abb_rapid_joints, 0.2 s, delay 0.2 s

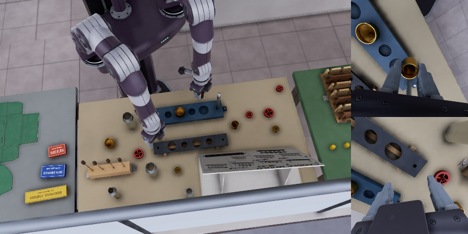R joints -1 41 31 98 2 10 -16, 406 -179 889, 0 1 -100, 26 -97 -1, 70. L joints -17 46 17 117 7 1 26, 357 100 899, 0 0 -100, -29 96 0, 32. Torso joints 816. Base. Camera 870 -333 2162, -35 20 -91, 59 80 -5
T_ROB_R: MoveAbsJ [-1.4,40.8,31.5,98.1,2.4,9.8,-16.0], vmax, fine, tool0;
T_ROB_R: g_MoveTo 70.1;
T_ROB_L: MoveAbsJ [-16.6,45.6,16.6,116.9,7.3,0.9,26.0], vmax, fine, tool0;
T_ROB_L: g_MoveTo 31.9;
Set_torso [815.6];
Set_base [0.0,0.0,0.0];

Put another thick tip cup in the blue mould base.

T_ROB_R: MoveAbsJ [14.1,37.9,33.9,103.5,-1.4,4.8,-27.7], vmax, fine, tool0;
T_ROB_L: MoveAbsJ [-24.4,53.5,10.9,108.3,-0.4,7.0,53.4], vmax, fine, tool0;
T_ROB_L: g_MoveTo 21.8;
Set_base [0.1,-0.2,0.0];
